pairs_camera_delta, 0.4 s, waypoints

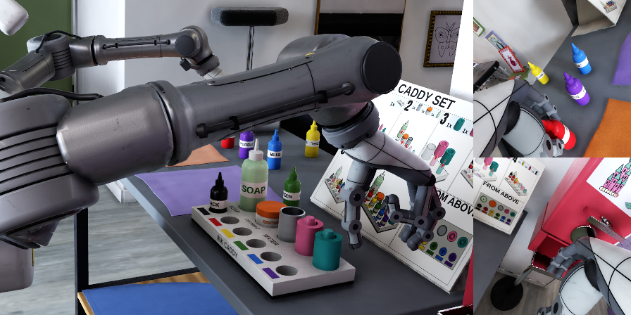R 179 96 849, -6 95 31, 98 0 20, 56, tips 13 15 134, 25 86 135, 7 87 135, -11 44 71. L -20 -81 1772, -5 95 30, -99 -10 13, 26, tips 15 -29 134, 26 -70 136, 7 -72 135, -11 -44 66. Base. Camera 525, 6 -95 -31

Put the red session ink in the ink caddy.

R: position x=+0 y=+1 z=+0 grip=+1 thumb thumb_x=+0 thumb_y=+0 thumb_z=+0 index index_x=+0 index_y=+0 index_z=+0 ring ring_x=+0 ring_y=+0 ring_z=+0 | L: position x=+0 y=-5 z=-2 rotation rx=+0.0 ry=+0.1 rz=+0.3 grip=-14 thumb thumb_x=+1 thumb_y=-15 thumb_z=-4 index index_x=-1 index_y=+8 index_z=-2 middle middle_x=-1 middle_y=+7 middle_z=-3 ring ring_x=+0 ring_y=-1 ring_z=-4 | base forward=+0 left=+0 turn_left=+0.0
